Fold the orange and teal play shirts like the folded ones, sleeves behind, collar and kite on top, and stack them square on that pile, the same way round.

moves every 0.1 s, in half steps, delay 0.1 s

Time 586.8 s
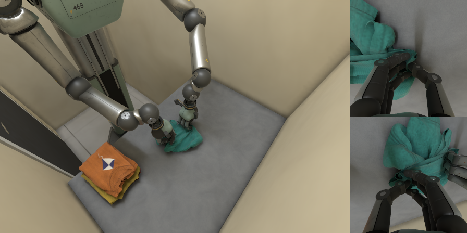C555 R489679343526596505572478566000t500495644i523499644m500512650r477494644e398624375 L513691370497600492575508566000t500507645i523494645m500489648r477502645e521591445

hold
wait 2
R500498503 L499504501
R505498506 L501504504 B500497500
R508500509 L506504510 B500494500
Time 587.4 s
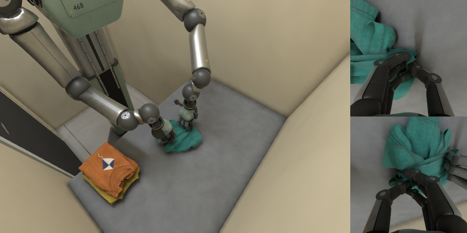C555 R490679344526596505572478566000t500495644i523499644m500512650r477494644e398624375 L513691370497600492575508565000t500507645i523495645m500489648r477502645e521591445

R511500512 L510504515 B500491500
R513498515501500499500 L513504518 B500488500
R516498518 L516504521 B500486500
R516498521 L517504522 B500486499
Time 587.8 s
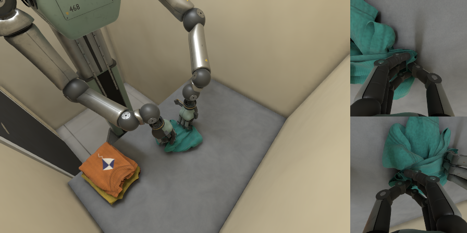C555 R490679344526596505572477565000t500495644i523499644m500512650r477494644e396624372 L513691370497600492575508565000t500507645i523495645m500489648r477502645e520591445

R516498521 L516504521 B500487499
R517498522 L516504521 B500487500
R516500518 L513504518 B500488500
R511500512 L510504515 B500491500
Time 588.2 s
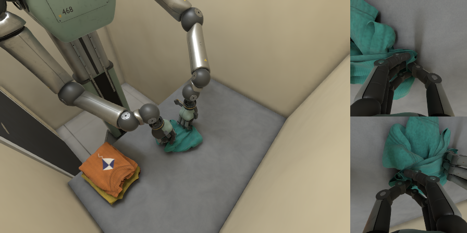C555 R490679344526596505572477565000t500495644i523499644m500512650r477494644e393623367 L513691370497600492575508565000t500507645i523495645m500489648r477502645e518590444

R507498507 L505504509 B500494499
L501504504
hold
L499504501
